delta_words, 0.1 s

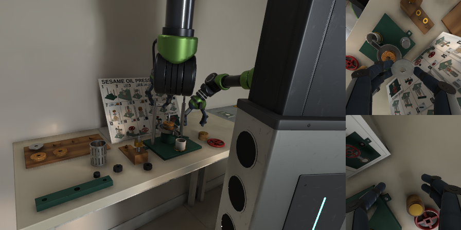R 140 365 999, -4 99 13, 96 0 26, 76, tips 0 -47 146, 12 46 147, -12 46 147. L -45 235 863, -1 100 1, -97 -1 26, 40, tips 0 29 145, 12 -29 146, -12 -29 146. Base. Camera 1242, 2 31 95, 100 -8 0

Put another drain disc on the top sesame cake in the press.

R right 0 open 1t500500500i500501500m500501500 L right 45 down 18 near 3 tipright 1 close 15t500493499i500506499m500507499 B500500500
